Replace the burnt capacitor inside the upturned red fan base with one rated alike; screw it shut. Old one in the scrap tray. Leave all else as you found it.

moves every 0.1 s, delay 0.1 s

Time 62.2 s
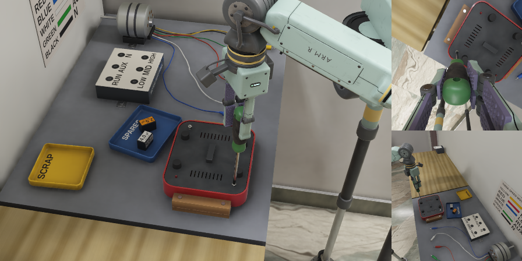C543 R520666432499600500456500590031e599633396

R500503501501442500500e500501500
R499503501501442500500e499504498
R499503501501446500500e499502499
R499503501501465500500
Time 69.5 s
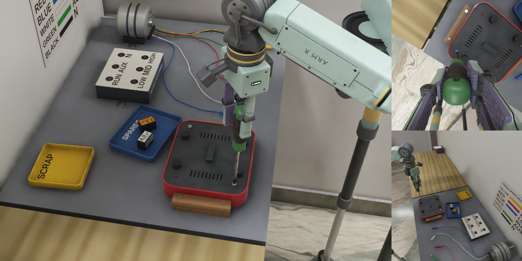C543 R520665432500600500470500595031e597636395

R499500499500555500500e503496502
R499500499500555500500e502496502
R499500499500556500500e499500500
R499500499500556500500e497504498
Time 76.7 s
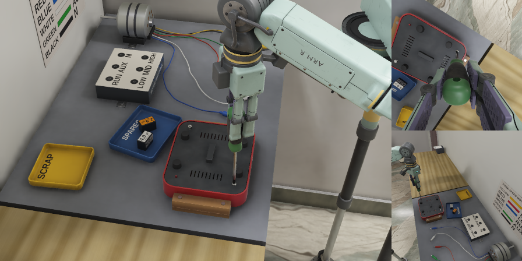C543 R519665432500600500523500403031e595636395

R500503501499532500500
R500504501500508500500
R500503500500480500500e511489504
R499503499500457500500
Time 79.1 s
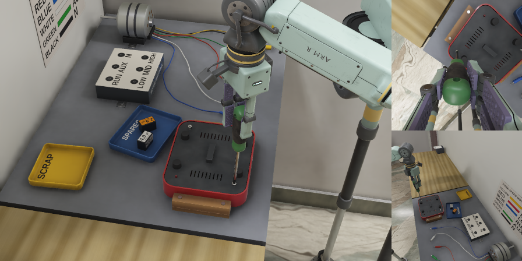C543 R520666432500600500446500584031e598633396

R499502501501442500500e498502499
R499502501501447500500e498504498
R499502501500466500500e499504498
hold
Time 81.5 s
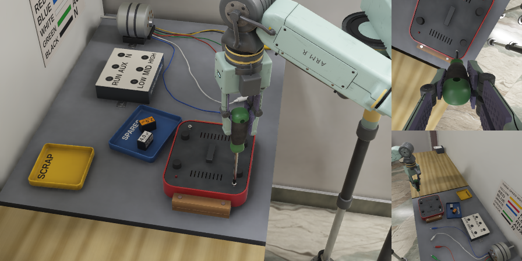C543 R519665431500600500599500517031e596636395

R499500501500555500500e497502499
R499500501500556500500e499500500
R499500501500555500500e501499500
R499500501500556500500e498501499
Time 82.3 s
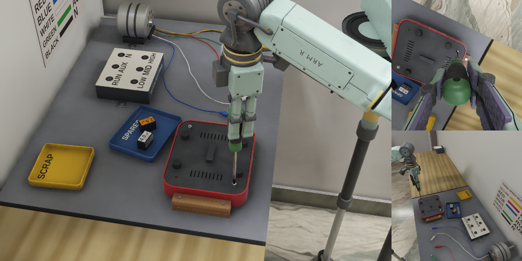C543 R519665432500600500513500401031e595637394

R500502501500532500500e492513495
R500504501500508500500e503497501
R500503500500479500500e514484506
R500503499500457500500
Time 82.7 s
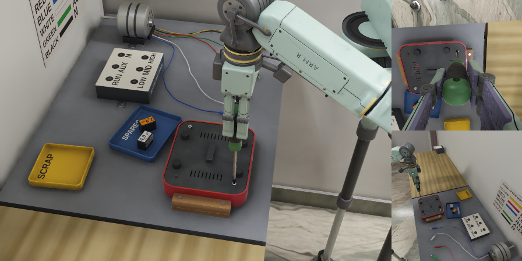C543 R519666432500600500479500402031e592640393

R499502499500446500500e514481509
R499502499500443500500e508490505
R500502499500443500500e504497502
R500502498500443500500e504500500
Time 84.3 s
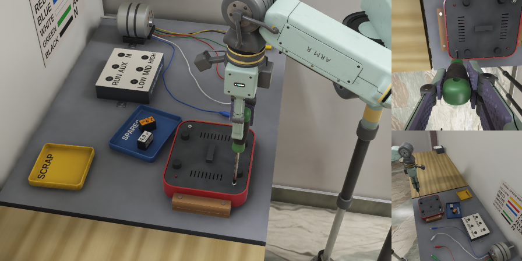C543 R520666431500600500514500599031e598633396

R500502501500443500500e501499500
R500502501500443500500e499502499
R500502501500444500500e499502499
R499502501501443500500e500501500
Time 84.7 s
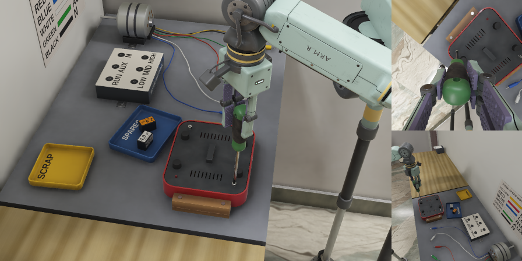C543 R520665432500600500439500579031e598633396

R499502501501442500500e501498501
R499502501500446500500e498503498
R499502501500465500500e497506497
R499502500500486500500
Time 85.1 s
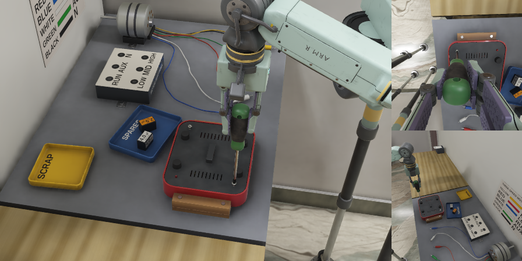C543 R520665432500600500402500521031e598633396

hold
hold
R500500500500502500500
R500498500500508500500
R501498500500526500500e497507496
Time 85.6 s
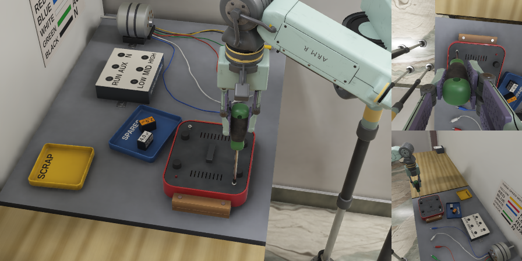C543 R520665432500600500401500511031e597634396

R501499499500544500500e497508496
R501500499500553500500e501502499
R500500499500555500500e502499500
R500500499500555500500e503498501
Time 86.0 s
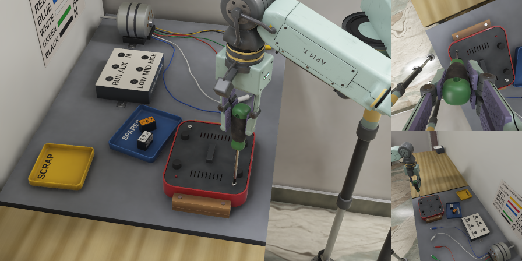C543 R520665432500600500421500561031e596636395

R500500499500555500500e502500500
R500500499500555500500e500502499
R500499499500554500500e501500500
R500500499500555500500e501500500
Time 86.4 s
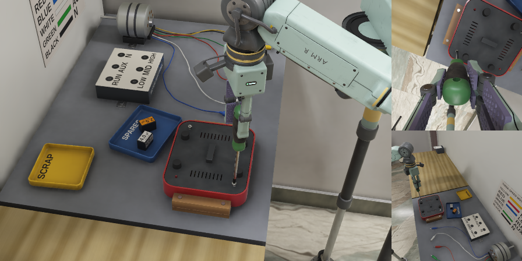C543 R520665432500600500489500599031e596636395

R499500499500555500500e502499500
R499500499500555500500e500499500
R499500499500556500500e498502499
R499500500500555500500e497503499
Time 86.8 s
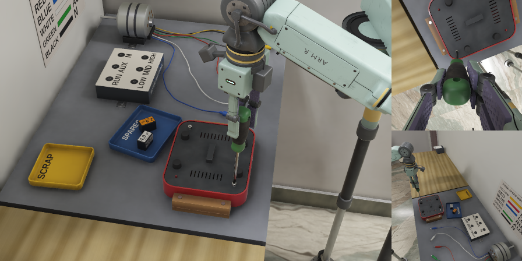C543 R520665431500600500564500577031e596636395

R499500500500555500500e498500500
R499499500500556500500e500499500
R499500500500556500500e501495502
R499500501500554500500e500498501
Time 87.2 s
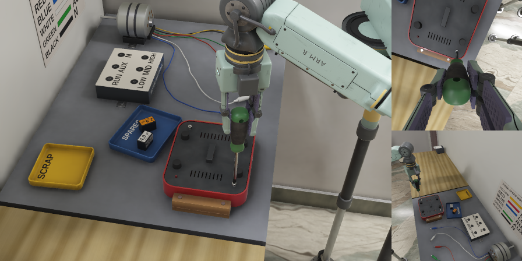C543 R520665431500600500599500517031e596636395

R499500501500554500500e498500500
R499500501500555500500e499500500
R499500501500555500500e499499500
R500500501500556500500e498501499
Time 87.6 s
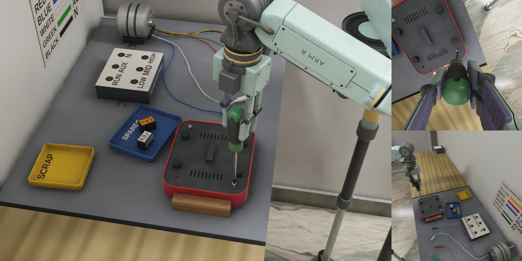C543 R519665431500600500575500434031e595636395

R500500501500555500500e498503498
R500500502500556501500e491514494
R500500501500551501500e490516494
R500502500500533500500e497506498
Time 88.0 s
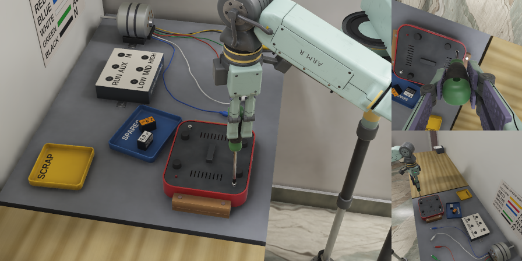C543 R519665432500600500503500400031e594638394

R500503500500509500500e506495502
R500503500500479500500
R499503499500457500500
R499502499500446500500e510487506
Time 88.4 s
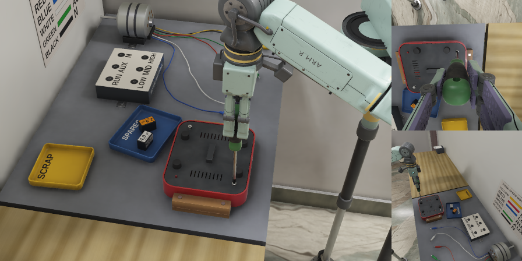C543 R519665432500600500486500401031e594637394

R500502499500443500500e505496502
R500502499500442500500e502500500
R500502499500442500500e503500500
R500502499500444500500e502500500
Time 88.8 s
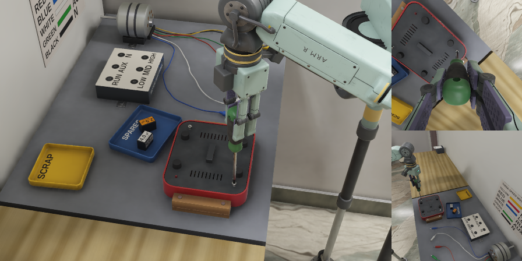C543 R519665432500600500561500421031e597633396

R501502499500444500500e503499501
R501502499500444500500e503500500
R501502499500443500500e501503499
R501502499500443499500e500502499
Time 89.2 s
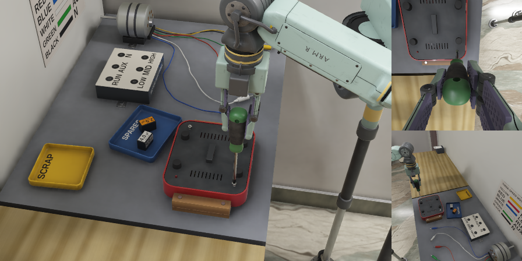C543 R519665431500600500599500490031e598633396

R501502500500443499500e500502499
R501502500500444500500e501501500
R501502500500442500500e502500500
R501502500500443500500e502499501
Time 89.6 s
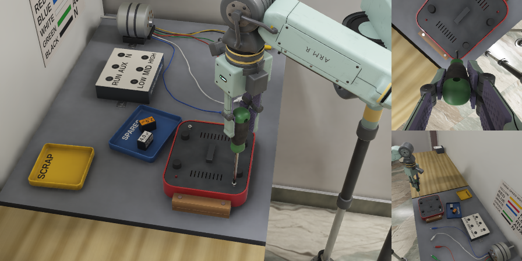C543 R520665431500600500582500557031e598633396

R501502501500443500500e502500500
R501502501500444500500e500502499
R500502501500444500500e500502499
R500502501500442500500e500500500
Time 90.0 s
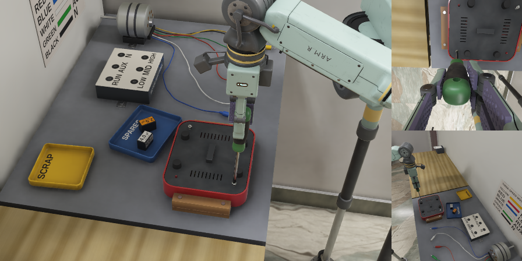C543 R520665431500600500505500600031e598633396

R500502501500443500500e501499500
R500502501500442500500e499502499
R499502501500443500500e498502499
R499502501500443500500e499500500
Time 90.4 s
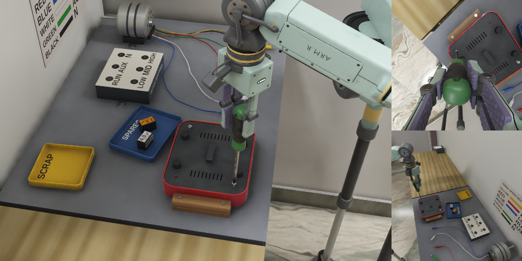C543 R520665432500600500431500572031e598633396

R499502501500447500500e501498501
R499502501500466500500
R500502500500486500500
hold
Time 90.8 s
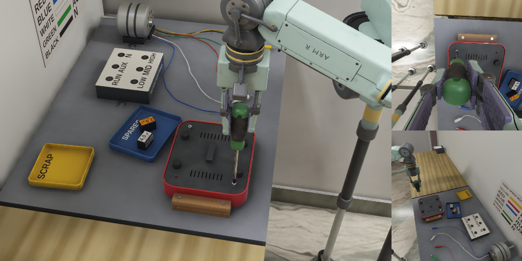C543 R520665432500600500401500514031e598632397

hold
R500500500500502500500
R500498500500508500500
R500498500500526500500
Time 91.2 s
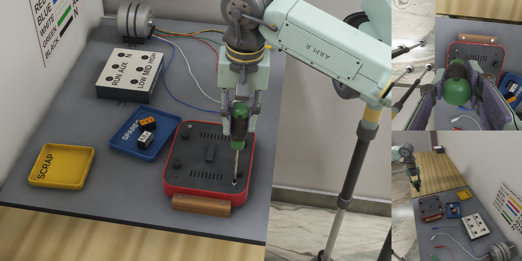C543 R520665432500600500401500511031e598632397

R500499499500544500500e493513493
R500500499500553500500e498505497
R501500499500555500500e502500500
R501500499500555500500e500503499
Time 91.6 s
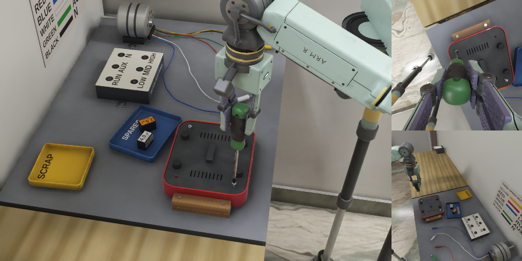C543 R520665432500600500421500561031e596636395

R500500499500554500500e501500500
R500500499500556500500e501499500
R500500499500556500500e502498501
R500500499500555500500e501500500
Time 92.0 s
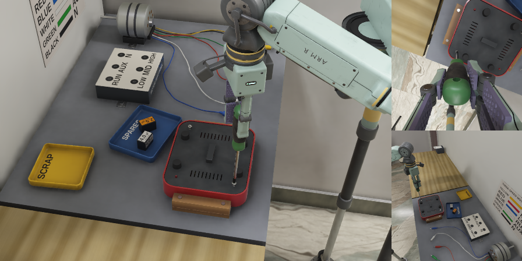C543 R520665432500600500489500599031e596636395

R499500499500555500500e498502499
R499500499500554500500e499500500
R499500499500555500500e500498501
R499499500500556500500e501497501
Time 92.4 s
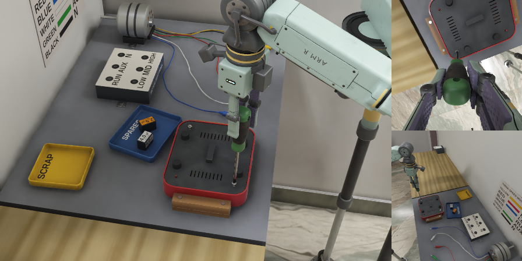C543 R520665431500600500563500577031e596636395

R499500500500556500500e500499500
R499500500500556500500e498502499
R499500500500555500500e497503499
R499500501500555500500e498500500
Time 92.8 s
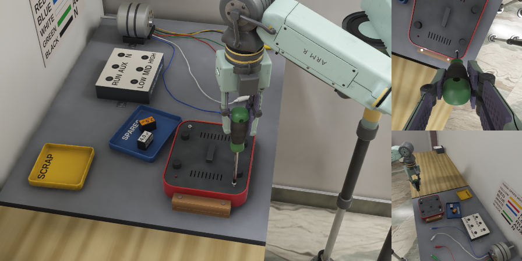C543 R519665431500600500600500507031e596636395

R499500501500555500500e499499500
R499500501499556500500e498500499
R499500501500556500500e498502499
R500500501500556500500e499500500
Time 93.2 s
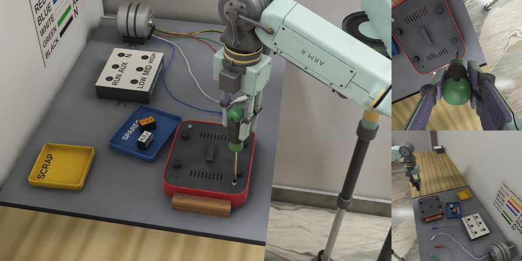C543 R519665431500600500575500434031e595636395

R500500501500556500500e500500500
R500500501500555500500e496504498
R500500501500552500500
R500502501500533500500
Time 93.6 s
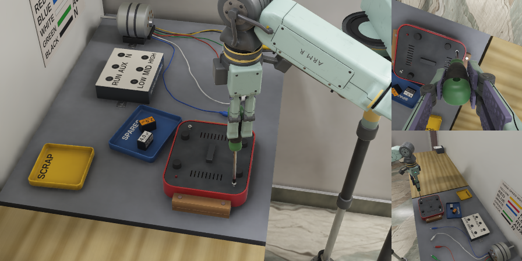C543 R519665432500600500504500400031e594637394

R500504500500509500500
R500503500500480500500e511488505
R500503499500456500500
R500502499500445500500
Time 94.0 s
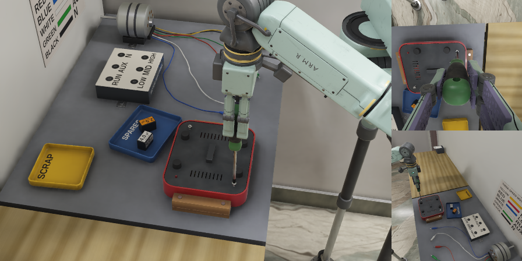C543 R519665432500600500485500401031e593639393

R500502499500443500500e510486507
R500502499500443500500e503496502
R500502499500442499500e499503498
R500502499500443500500e499504498
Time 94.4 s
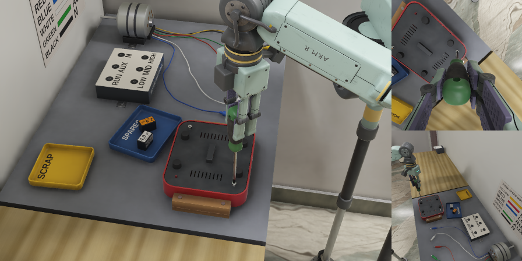C543 R519665432500600500561500421031e598633396

R500502499500443500500e500502499
R501502499500443500500e501501500
R501502499500443500500e503500500
R501502499500443500500e502500500
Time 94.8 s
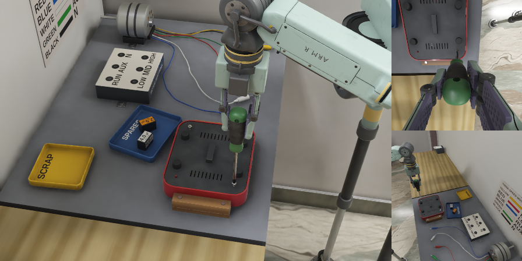C543 R519665431500600500599500490031e598633396

R501502499500443499500e502498501
R501502500500443499500e502500500
R501502500500443500500e500503499
R501502501500442500500e500502499
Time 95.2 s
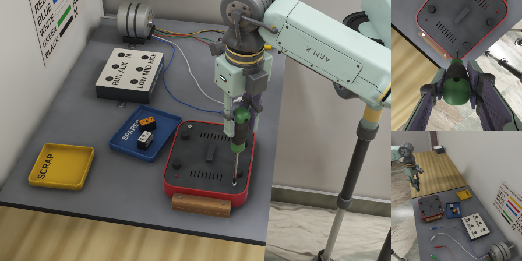C543 R520665431500600500576500565031e598633396

R501502501500442500500e501501500
R501502501500443500500e502499501
R500502501500443500500e501500500
R500502501501443500500e500503498
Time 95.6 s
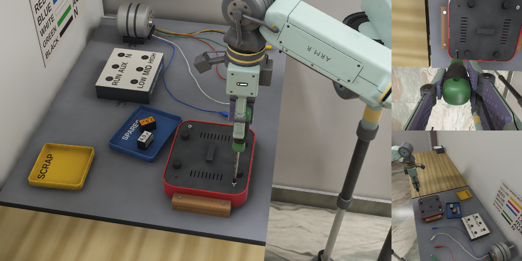C543 R520665431500600500514500599031e599633397

R500502501501443500500e499502499
R500502501500442500500e500500500
R499502501500443500500e499501499
R499502501500443500500e498502499
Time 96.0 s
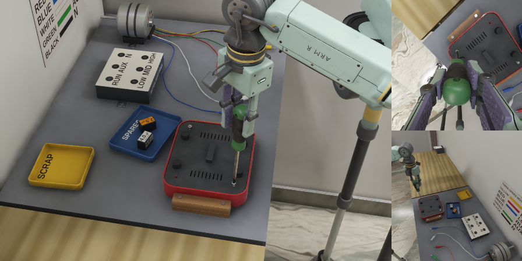C543 R520665432500600500430500572031e598633396

R499502501500443500500e499501499
R499502501500444500500e500500500
R499502501500444500500e500500500
R498502500500442500500e497502499
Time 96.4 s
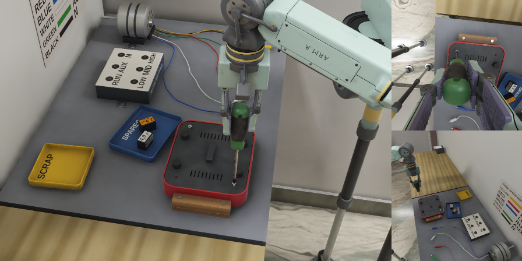C543 R520665432500600500400500509031e598633396

R498502500501447500500e498504498
R499502500501466500500e499504498
R500502500500487500500
hold
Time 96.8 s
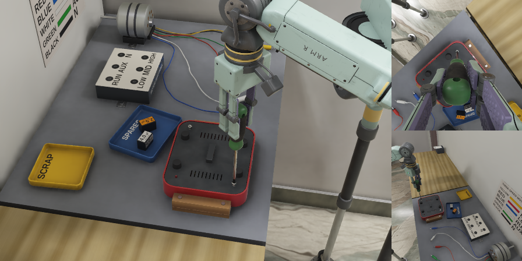C543 R519665432500600500424500435031e597633396

R500502500500499500500
hold
R500501500500502500500e501499500
R500498500500505500500e501496502
R500493500500504500500e499498501
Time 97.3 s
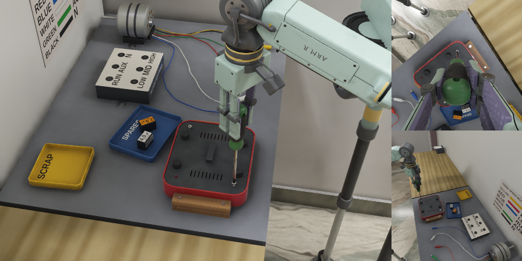C543 R519665432500600500425500434031e597633396

R499487501500503500500e494501499
R495481504500507501500e484502498
R489477508499514501500e475501498
R480483515497526502500e468496501
